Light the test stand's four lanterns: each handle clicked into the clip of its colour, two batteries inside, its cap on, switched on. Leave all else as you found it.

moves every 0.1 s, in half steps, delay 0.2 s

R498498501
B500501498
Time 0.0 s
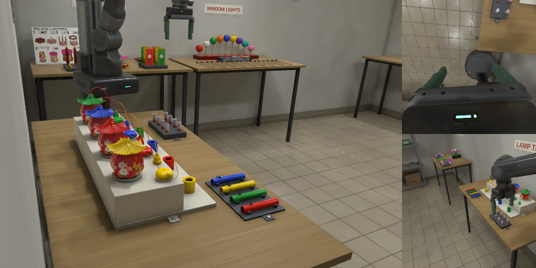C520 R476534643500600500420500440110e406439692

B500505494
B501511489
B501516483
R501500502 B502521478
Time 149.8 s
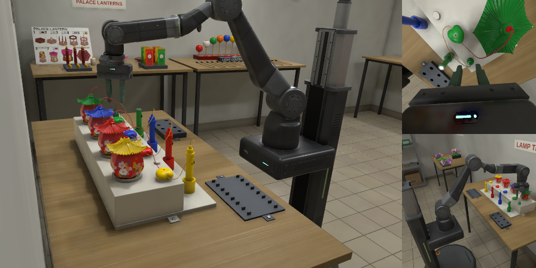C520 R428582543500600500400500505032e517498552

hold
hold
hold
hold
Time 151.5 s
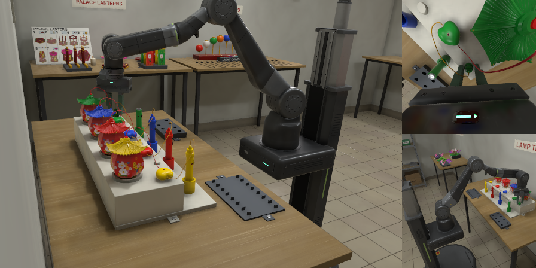C520 R428593543500600500400500505021e514501552

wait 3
R503492500
R507482500
R527468499510500500500
R552456495519500498500
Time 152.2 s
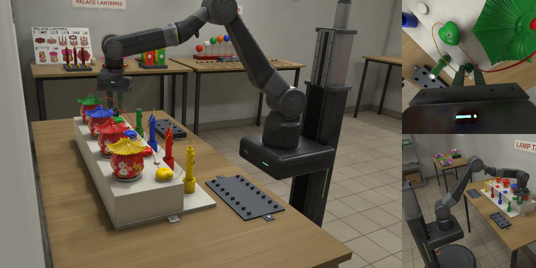C520 R428591543500600500400500505021e515500552

R577450491527500499500
R588456493532500498500
R572474495527500499500
R544496499517500499500
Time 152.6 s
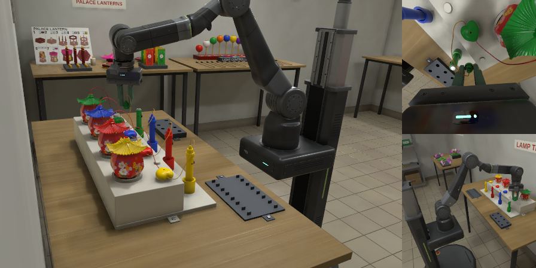C520 R443582541501598518400500505021e527492548

R520508500
R507510500
hold
hold
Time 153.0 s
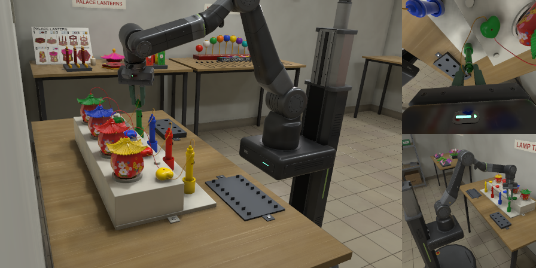C520 R449582541501597526400500505021e530490547

hold
R501504502501500502508
R501510502502498503500
R501510502
R501506502
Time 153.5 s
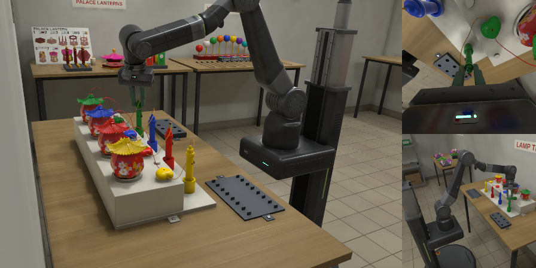C520 R449583541501596526400499505021e530490547

R502504503
R502502506497500500508
R502502506486500501500
R502502503473500501500
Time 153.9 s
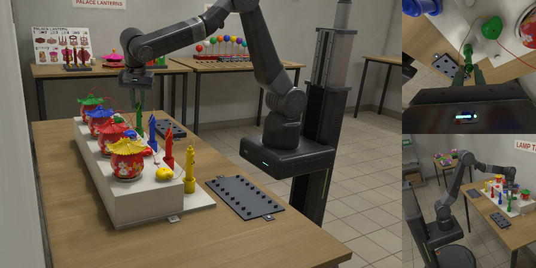C520 R449585541500596527400499504021e530490547

R502502503466500501500
R500502503467500503500
R501500502478500501500
R503500500
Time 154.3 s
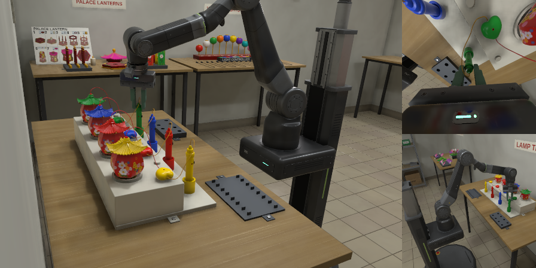C520 R449586542499600507400498505022e532487553

hold
hold
R502504499500500500490
R502508499
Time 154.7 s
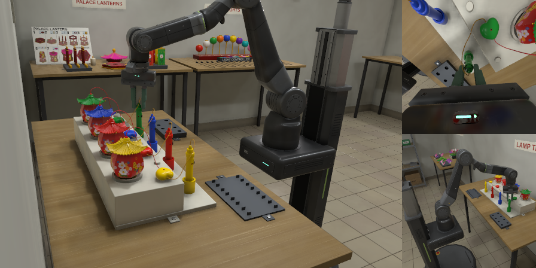C520 R449586542498600501400498505022e532487554

R503512500
R503516500
R503520500
R503524500
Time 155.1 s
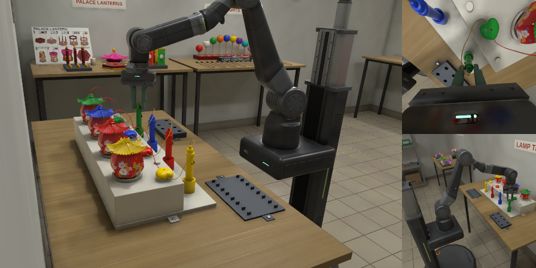C520 R449586542498600500400498505022e532487554

hold
hold
R503518500502500499511
R503512500
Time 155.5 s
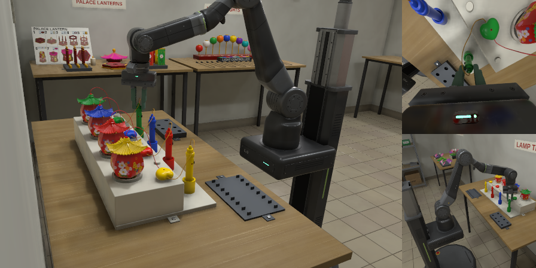C520 R449586542498600500400498505021e532487554

R503508500
R500498500
R501488502
R503488500
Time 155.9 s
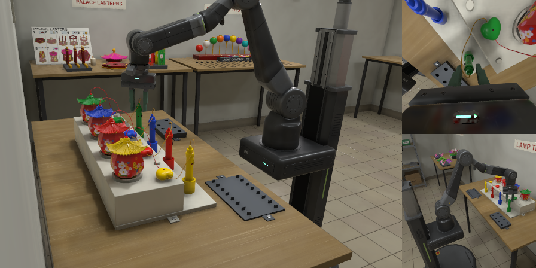C520 R449588542498600501400498505032e532488554

R503492500
hold
hold
R501486502
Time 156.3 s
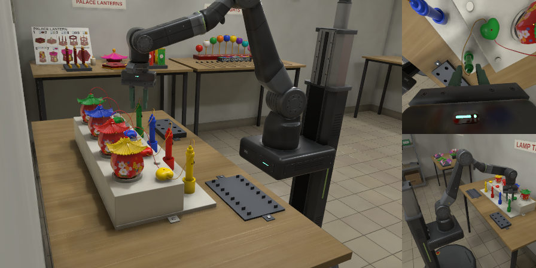C520 R449586542498600501400498505032e532487554

R503472500
R506458501501502504500
R507450502501502512500
R512452506504504525500
R517464509506506538516
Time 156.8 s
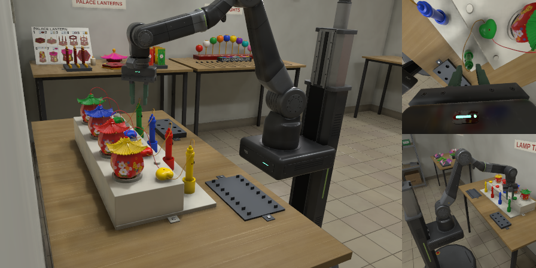C520 R449580542496600501400496505032e537484555

R516480508508506547500
R513494507509508551500
R508510501509508551500
R506518498508506550500
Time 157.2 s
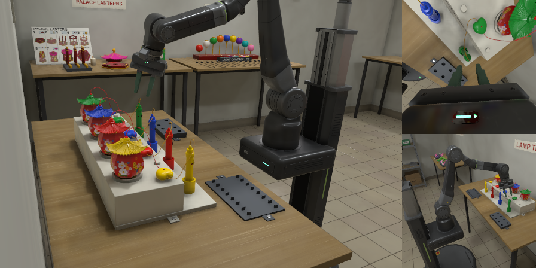C520 R452573544467594508406467509032e553477558

R504520495507504542500
R502518493505504536500
R501516494504504532500
R504516495504504532500
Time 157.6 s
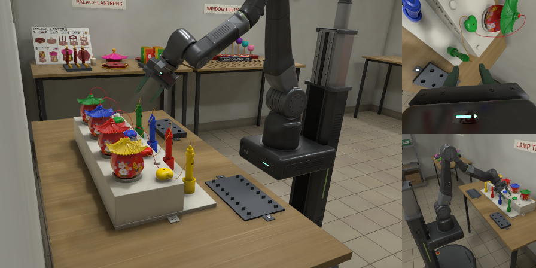C520 R453577543439577516423437509048e556476558

R505516496504504532500
R504516495504504535500
R504518495505504539500
R505520494507506545500
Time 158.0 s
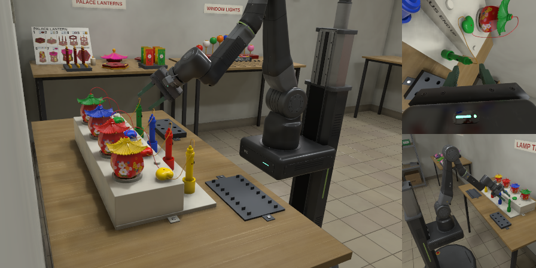C520 R454581542423560521440421509048e551478557

R505522491508506550500
R507522490506506551500
R504518492504504545500
R496512498504502532500
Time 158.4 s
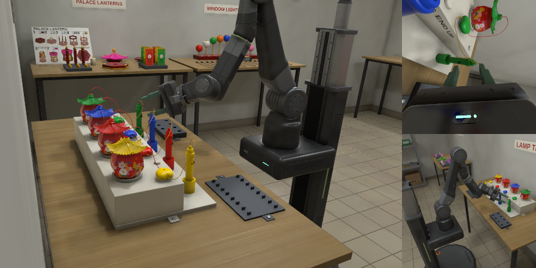C520 R455586541409530527470405505048e534487548

R491506502505502519500
R491500505502502509500
R492498503
hold
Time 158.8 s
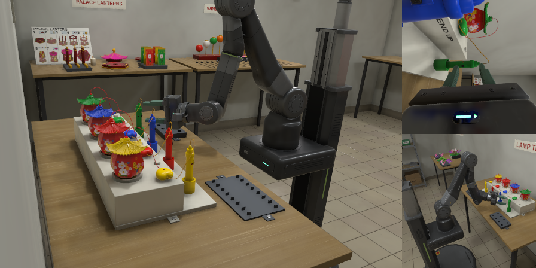C520 R454588540405511530490401503048e525495543

hold
hold
R495500504
R489498506
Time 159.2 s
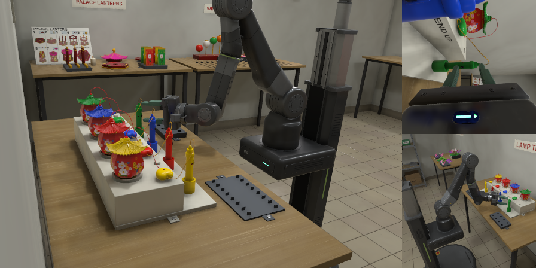C520 R453588540405510530491400503048e524495543

R491498505
R495498504
hold
hold
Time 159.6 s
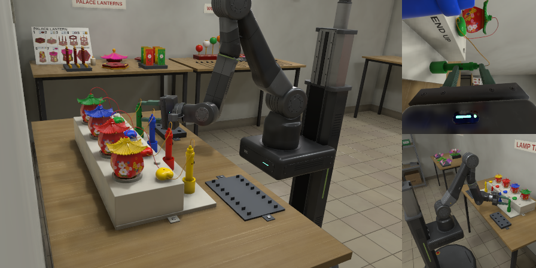C520 R451588541405510530491400503048e523496544

R503500500500500500484
hold
hold
hold
hold
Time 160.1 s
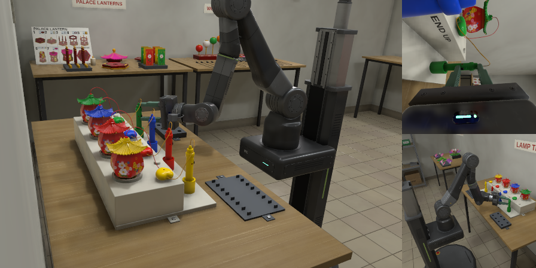C520 R451588541405509530491400503036e523496544

hold
R501498502500500500500
R501498502500500500507
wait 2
R501500502500500500512
hold
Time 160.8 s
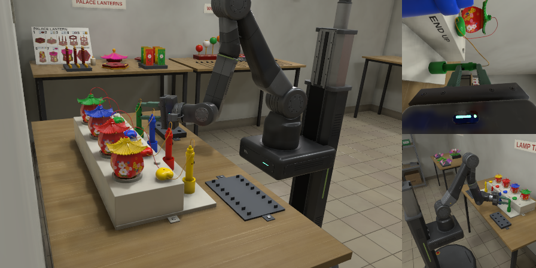C520 R451588541405509530491400502036e523496544

R503500500499500498500
hold
hold
hold
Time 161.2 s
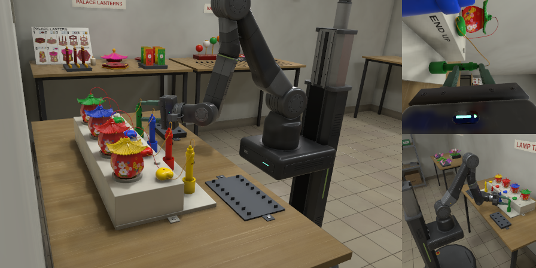C520 R450588541405509530491400503048e523496544

R509498498
R518498494
R535498476500496500500
R548498458500492500500
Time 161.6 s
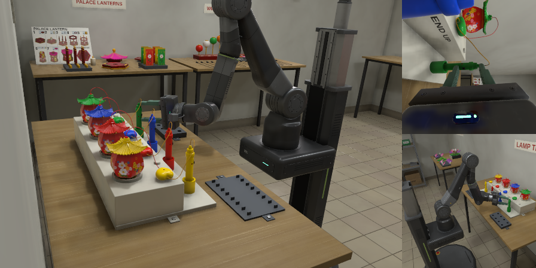C520 R452588541405510530491400503048e524495543

R558498431500486500500
R560500411500480500500
R558498402501478502500
R551498408500478500500
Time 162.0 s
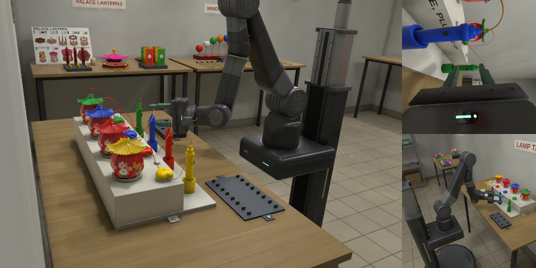C520 R463588526403510520490400502048e530494534

R532500433500484500500
R510498460498490501500
R495500484500494500500
R492500496
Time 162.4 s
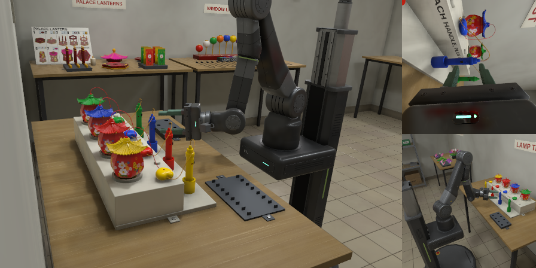C520 R470588511401509509491400501048e536495527

hold
R500498503
hold
hold
hold
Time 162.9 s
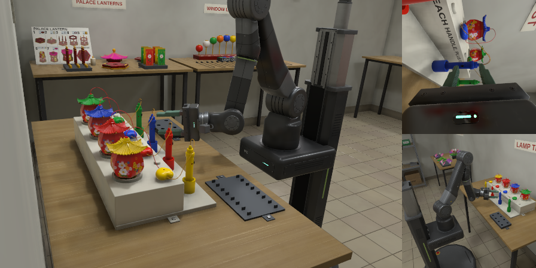C520 R469588510401510507490400500048e535495528

hold
hold
R500498503
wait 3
R496498501
R488498501
R490500503
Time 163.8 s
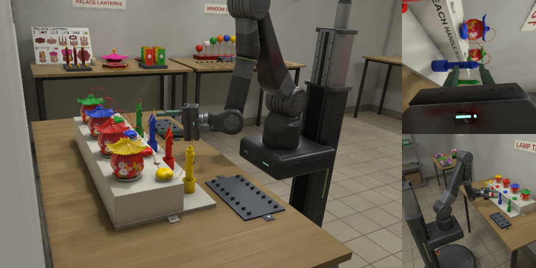C520 R469588511401510507490400500048e535495528

R494500502
hold
hold
R501498502498500501485
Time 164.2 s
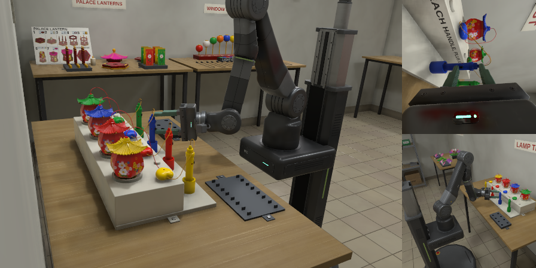C520 R466588511401510507490400500048e534495529

hold
R501500502500500500500
hold
hold
hold
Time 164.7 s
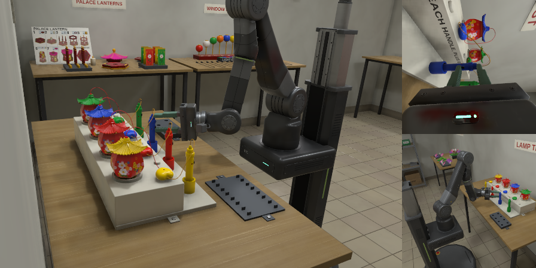C520 R467588511401509507491400501036e534495529

hold
hold
R501500502500500500500
R501500502500500500507
hold
hold
R501498502
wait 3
R501498502500500500512
hold
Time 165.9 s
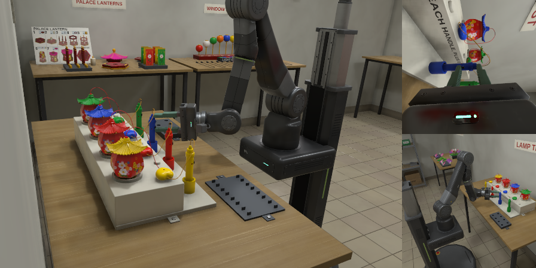C520 R467588511401509507491400501036e534495529

R503500500
R510500500
R522500496499500498500
R538500481499496498500
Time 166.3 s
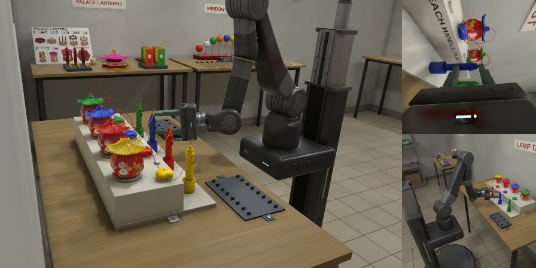C520 R467588510401509507491400500048e534495528

R551500458500490500500
R558498431500484500500
R557498411500480500500
R554498406500480500500
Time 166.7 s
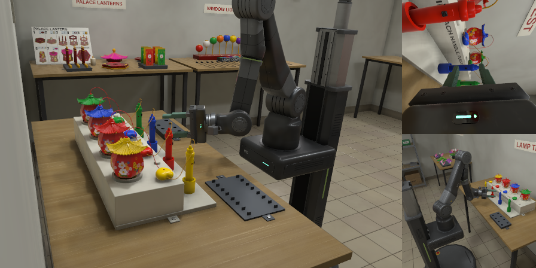C520 R477588501400510500490400500048e541495523

R546500412500480500500
R526500435500484500500
R506500462500490500500
R495498484
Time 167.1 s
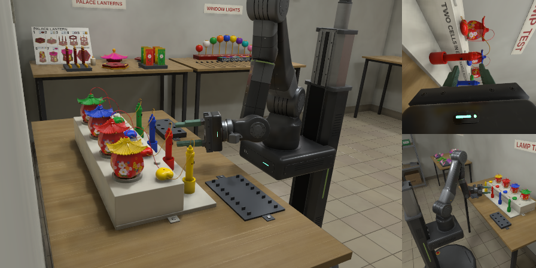C520 R486588483401510487490400498048e548496516

R492498496
hold
hold
hold
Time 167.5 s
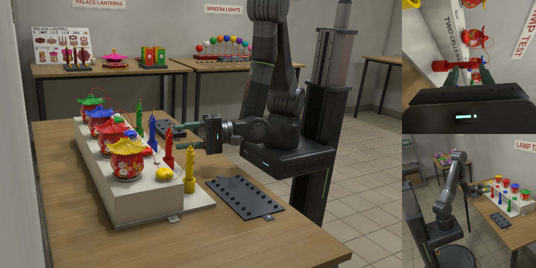C520 R485588480402510485491400498048e547496515

R496498501
R490498500
R488500501
R493500500
hold
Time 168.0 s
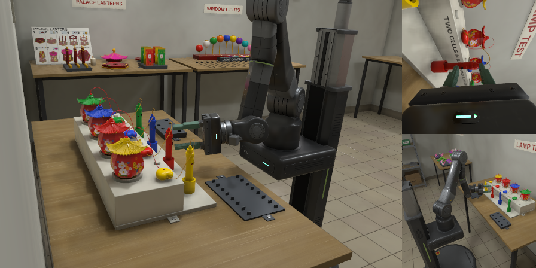C520 R483588480402510485490400498048e546496516

hold
R500498503500500500485
hold
hold
hold
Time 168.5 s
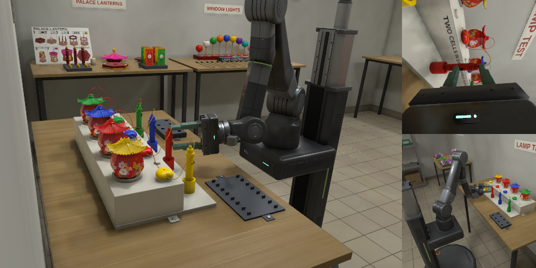C520 R482589480402510485490400498048e546496516

hold
hold
R501500502500500500512
hold
hold
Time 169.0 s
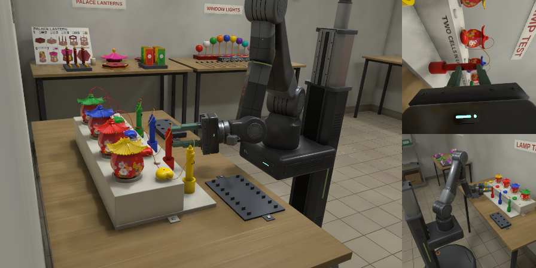C520 R482588480402509485491400498036e546496516

hold
hold
hold
hold
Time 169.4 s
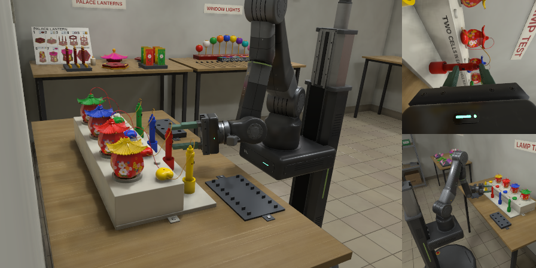C520 R482588480402509485491400498048e546496516

hold
R508498504
R520498503
R534498489500496500500
R547500469499492498500
R556500439499486498500
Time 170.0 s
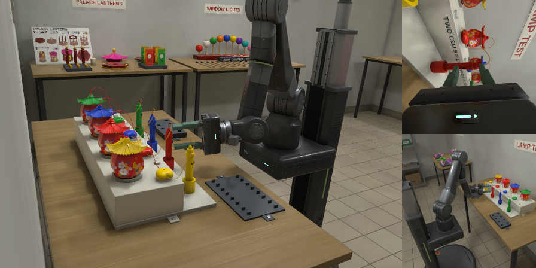C520 R484588480402509485491400498048e547496515

R560498414500482500500
R554498403500480500500
R548498408500480500500
R528498431500486500500
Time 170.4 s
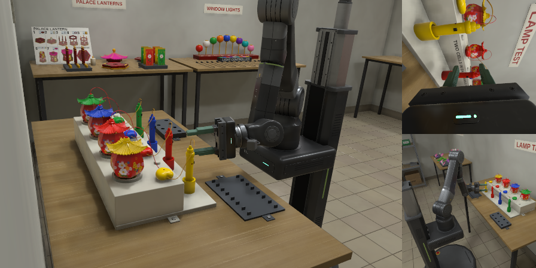C520 R497588464404510474491400497048e557497509

R509500455500492500500
R496500478
R492498493
R494498502498498501500
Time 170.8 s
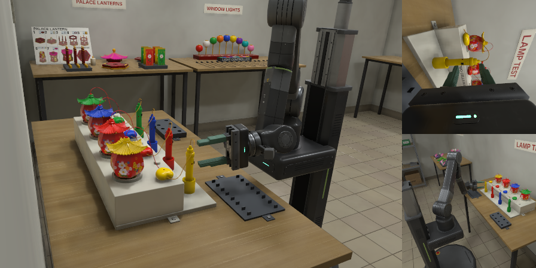C520 R501588450407510466491400496048e559499506

hold
hold
hold
R496496501
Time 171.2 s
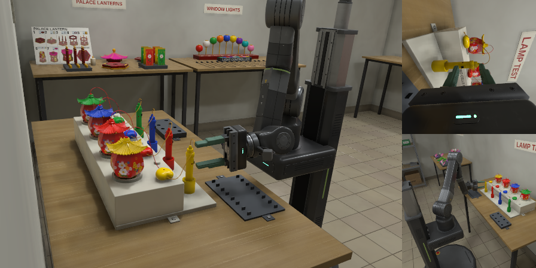C520 R500588450407509465491400497048e558499506

R490496497
R490498497
R494498499
R497498502
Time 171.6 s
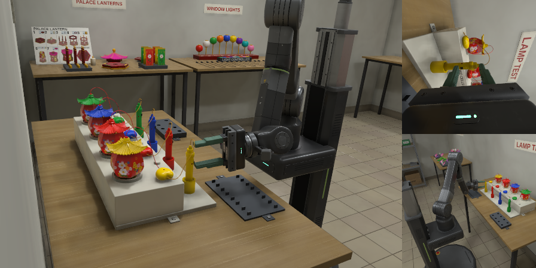C520 R499588449407509465491400497048e557499506

hold
R500498503
R501498502500500500485
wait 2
R500498503
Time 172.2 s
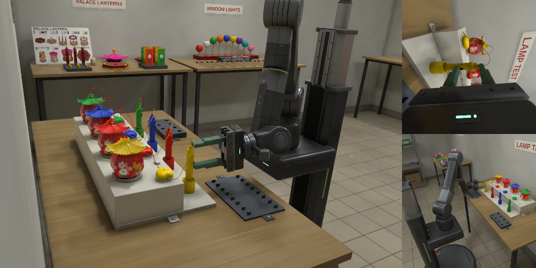C520 R499588449407509465491400497048e557500506

hold
hold
hold
R500500503500500497507
hold
